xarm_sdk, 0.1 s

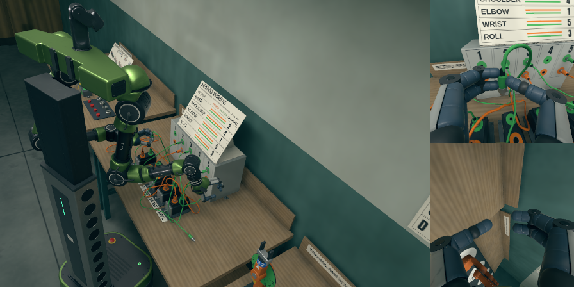R 318 -533 235, 66 -50 -57, 57 -17 81, 30, tips 0 -24 129, 12 22 130, -12 23 130. L 402 -11 260, 87 -48 -7, -49 -87 -12, 7, tips 0 13 127, 12 -12 130, -12 -11 130. Base. Camera -679 -1086 1359, 69 42 -59, 59 -80 11
right.set_servo_cartesian([318.1, -532.6, 235.2, 125.1, 9.8, 59.6])
right.set_gripper_position(201)
right.move_thumb(0.0, -24.2, 129.3)
right.move_index(11.5, 22.2, 130.1)
right.move_middle(-11.5, 23.4, 130.1)
left.set_servo_cartesian([402.3, -11.0, 260.5, -122.0, -82.2, -87.0])
left.set_gripper_position(47)
left.move_thumb(0.0, 12.7, 127.4)
left.move_index(11.5, -11.5, 129.8)
left.move_middle(-11.5, -11.3, 129.7)
base.move(0.0, 0.0, 0.0)

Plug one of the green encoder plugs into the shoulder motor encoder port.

right.set_servo_cartesian([318.3, -532.2, 235.3, 125.2, 9.8, 59.6])
right.move_thumb(0.0, -23.7, 129.4)
right.move_index(11.5, 22.6, 130.0)
right.move_middle(-11.5, 23.5, 130.0)
left.set_servo_cartesian([380.1, -25.7, 216.8, -138.3, -82.8, -72.1])
left.set_gripper_position(0)
left.move_thumb(0.0, -0.8, 119.4)
left.move_index(11.5, 2.0, 121.8)
left.move_middle(-11.5, 2.2, 121.7)
base.move(0.1, 0.0, 0.0)
